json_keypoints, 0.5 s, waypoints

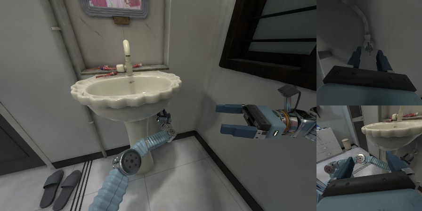R 262 -297 777, 55 83 -11, 83 -55 4, 94. L 736 -249 513, 98 -5 20, 1 -95 -31, 46. Camera 58 -28 980, 83 -24 -51, -28 -96 0
{"right": {"points": [195.4, -396.3, 790.2, 214.3, -265.8, 774.0, 309.2, -328.8, 779.1]}, "left": {"points": [619.0, -242.5, 488.8, 736.8, -280.0, 502.7, 736.0, -217.5, 522.8]}}

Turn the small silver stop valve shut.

{"right": {"points": [195.3, -396.3, 790.2, 214.2, -265.8, 773.9, 309.1, -328.7, 779.1]}, "left": {"points": [655.2, -244.3, 496.5, 773.0, -280.5, 510.7, 772.3, -220.8, 530.0]}}
